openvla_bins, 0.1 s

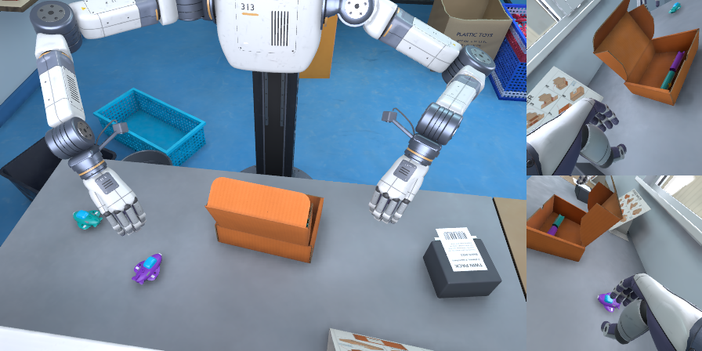R -311 96 900, 1 67 74, 74 49 -46, 43, tips 15 18 124, 21 76 126, 4 76 126, -13 77 121, -27 78 109. L 282 71 898, 1 68 74, 71 -52 47, 37, tips 15 -21 124, 21 -73 125, 4 -73 125, -13 -73 122, -27 -76 109. Base. Camera 1608, -1 -68 -74

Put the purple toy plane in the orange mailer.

133 145 123 128 121 120 120 128 128 128 128 128 128 128 128 128 128 128 128 128 128 128 128 128 128 128 128 128 97 128 128 128 128 128 128 128 128 128 128 128 128 128 128 128 128 128 128
